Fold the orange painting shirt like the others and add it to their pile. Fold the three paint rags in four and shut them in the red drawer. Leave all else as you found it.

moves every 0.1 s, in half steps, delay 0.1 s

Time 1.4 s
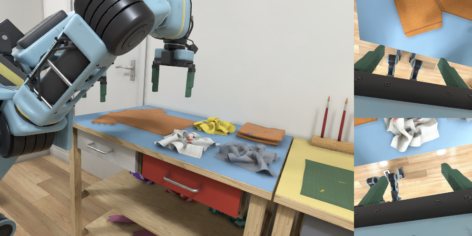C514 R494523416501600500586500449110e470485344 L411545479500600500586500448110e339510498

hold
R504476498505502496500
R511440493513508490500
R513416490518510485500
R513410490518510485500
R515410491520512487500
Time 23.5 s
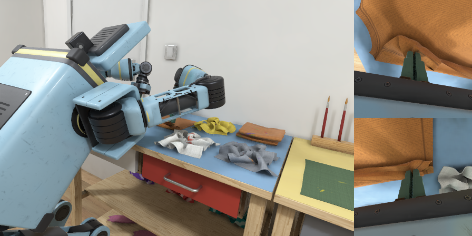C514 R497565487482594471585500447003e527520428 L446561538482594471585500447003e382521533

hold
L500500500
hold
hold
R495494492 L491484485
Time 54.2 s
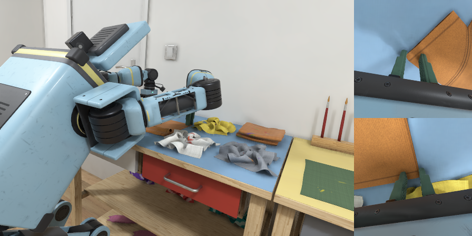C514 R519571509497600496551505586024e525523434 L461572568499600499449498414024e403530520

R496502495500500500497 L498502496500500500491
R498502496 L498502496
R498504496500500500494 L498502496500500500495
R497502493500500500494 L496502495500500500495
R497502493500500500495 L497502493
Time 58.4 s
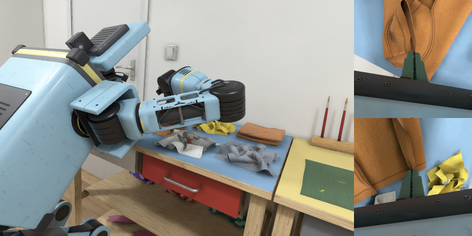C514 R506564486528584546544446572001e534523397 L427557512519593532452537420002e353513538

R496516495510500495500 L491542485505500496500
R498514496509500494500 L491538488506500499500
R499508497505500496500 L495524492503500499500
L499510497
hold
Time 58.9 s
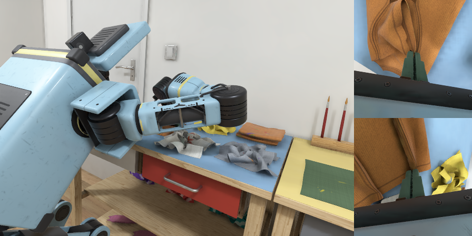C514 R505567485532579553541439568001e535525395 L425566508522591536454542422002e355517539

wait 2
R500500500
R496502495 L496498495
R493502489 L493500489
R492500486 L491500485
R492502486 L491500485
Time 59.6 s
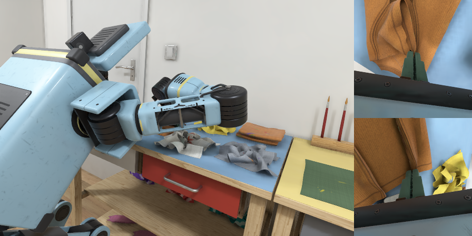C514 R504567483532579553541439568001e535525394 L424567507522591536454542422002e355516539

R491502488e504510493 L490500487
R491502488e504510493 L491500488
Re502504497 L495500492
R499500497
hold
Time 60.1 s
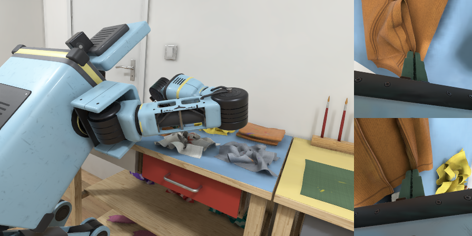C514 R502568480532579553541439568001e535527393 L422566504522591536454542422002e355515539

hold
hold
R498498499500500500510 L499500497500500500506
L499498497501500498510
R498498499
R498498496500500500507 L500498500500500500506
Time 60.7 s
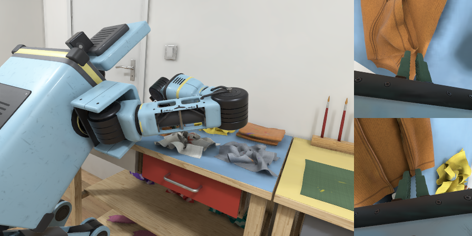C514 R502567480532579552541439568011e535526393 L422566503522590536454543422012e356515539

R498498496
R498496496 L498498499499500502500
R495488492492500505500 L499490497489500507500
R494480487485500509500 L502482497478500512500
R492476486481500512500 L504480498474500515500
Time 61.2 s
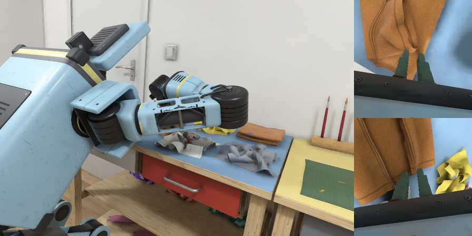C514 R501565478530582549542442570018e535525392 L422565503519593531452536420018e355515539

R494474482480500513503 L508480498477500514514
R514470466480500513500 L522482502481500512500e514496497
R538468450478500512500 L537484504488500509520
R550466442478500512500 L546482505491500506500
R552466443477500514504 L548482506492500505515
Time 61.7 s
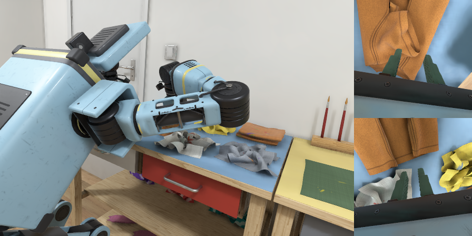C514 R505557469520593532548462579021e534523388 L428559503508599514450516415046e358515538

R550466442477500514500 L545484507491500504500
R550466442478500512500 L545484507490500505515
R550464442478500512500 L545482507491500506500
R551466444478500512504 L546484505492500505515
R546468448479500511500 L542486505492500505500
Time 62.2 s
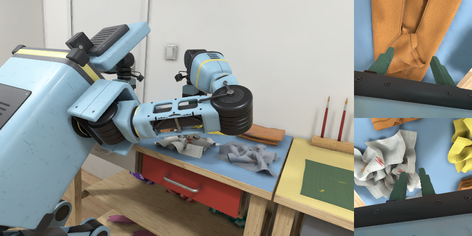C514 R519547453507599513551486585029e533525378 L441555505503600505449506414082e370515536

R541472452480500509500 L536486506492500505500
R531478465486500508500e494484491 L528488503494500501500
R515490483
R503496495 L502500501500500500500
R500500500498502499500
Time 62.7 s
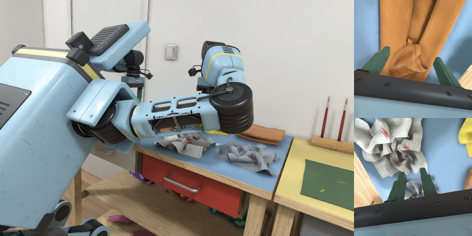C514 R527542444500600501551499586029e531523375 L448552506500600500449500414089e377515533

L502500501
hold
L507512497
L520536491
L531556488e525524497
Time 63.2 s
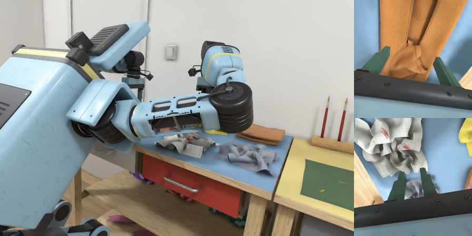C514 R527542444500600500552500586029e531523376 L449554506500600500449500414089e378516533

L533564488e529524494
L526554488
L513536494
L503522499
L500516500
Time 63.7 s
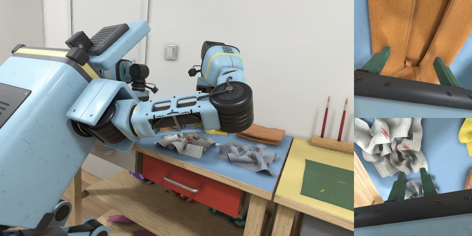C514 R527542444500600500552500586029e531523375 L455567503500600500449500414089e384522532

L500516500
L500518500
L500514500
hold
L500502500
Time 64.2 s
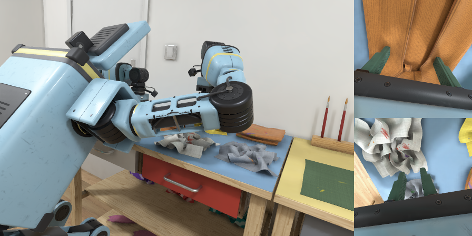C514 R527542444500600500552500586029e531523375 L455571503500600500449500414089e384524533

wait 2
L495502511500494500500
L490502520500490500500
L487502525500488500500
L487502525500488500500
L485502524500488500500
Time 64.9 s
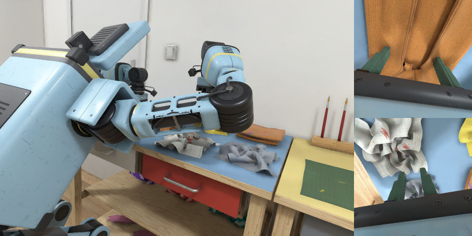C514 R527542444500600500552500586029e531523375 L453571506500600500454500411089e381525534

L486502522502486501500
L494504517502482501500e492492502
L499502513500478500500
L501502510500474500500
L502502508500474500500
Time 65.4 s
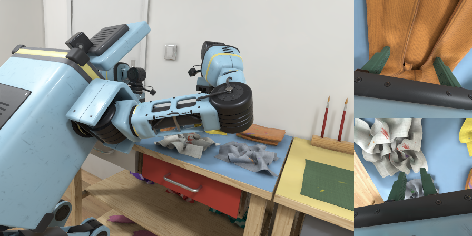C514 R527542444500600500552500586029e531523376 L451571511500600500468500405089e378524535

L502502508500474500500
L500502507500474500500
L500502507500474500500
L502502508499476502500
L502502508499476502500
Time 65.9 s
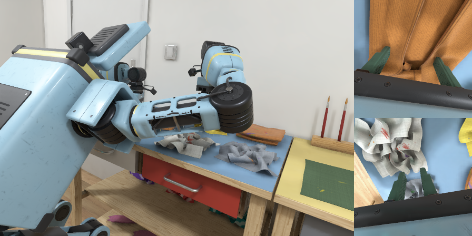C514 R527542444500600500552500586029e531523376 L451571513500600500491500400089e378524535

L502504508500474500500
L502502508500474500500e498492499
L500502507500474500500
L501502503500476500500
L499502502500476500500
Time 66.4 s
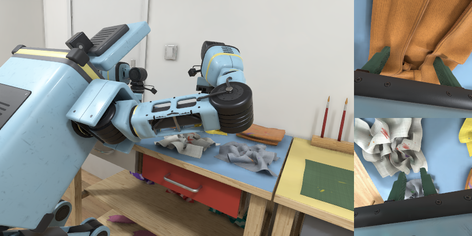C514 R527542444500600500552500586029e531523376 L452571515500600500514500401089e377522535

L500502500500476500500
L498502499500476500500
L499502497500476500500
L499502497500476500500
L499502497500476500500
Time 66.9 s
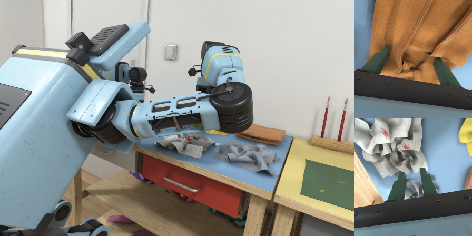C514 R527542444500600500552500586029e531523376 L452571515500600500535500406089e377522535

L498502499500476500500
L498502499499476502500e499492497
L499502497499476502500
L498502496500478500500
L498502496500478500500
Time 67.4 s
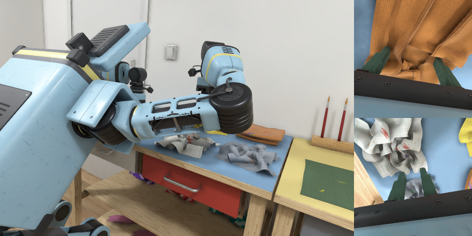C514 R527542444500600500552500586029e531524376 L451571514499600500555500417089e377520535

L498502496500476500500
L499502494500476500500
L496502495500476500500
L496502495500476500500
L498502496500476500500
